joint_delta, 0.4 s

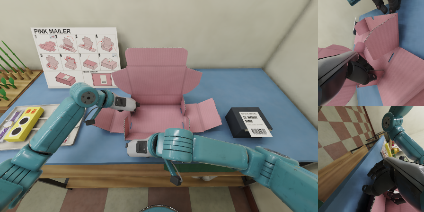R joints 50 18 -72 125 27 -75 -10, 374 61 33, 41 0 -91, 1 100 0, 31, tips 16 24 124, 21 69 125, 4 70 126. L joints 41 29 -30 105 57 -69 -64, 556 128 41, 50 0 -86, 1 100 0, 0, tips 14 -40 124, 20 -52 125, 3 -52 125. Torso joints 214. Base. Head 0 50. Camera 185 0 503, 64 0 -76, 0 -100 0

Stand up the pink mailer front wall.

R532499527476558504478500t500500500i500500500m500500500 L499499499497499502498500t510470485i499520490m502509495 B500500500 E500500
